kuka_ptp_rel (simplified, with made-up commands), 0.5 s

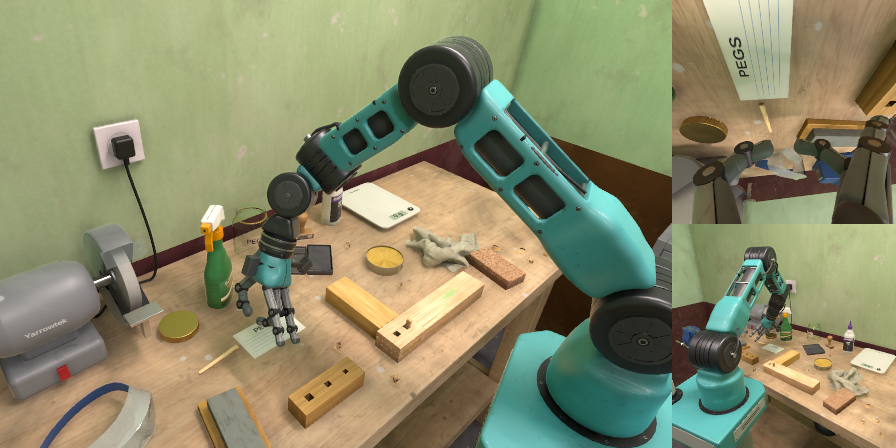R joints -2 47 96 -31 30 -148, 536 163 896, 2 45 -89, -98 19 7, 18, tips 0 -17 108, 19 83 111, 0 16 109, -19 86 108. Camera 148 597 1466, 41 -73 -54, -85 -52 7

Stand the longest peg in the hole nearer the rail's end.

PTP_REL {A1 -1.56, A2 8.79, A3 -9.54, A4 -2.20, A5 -0.59, A6 1.38}
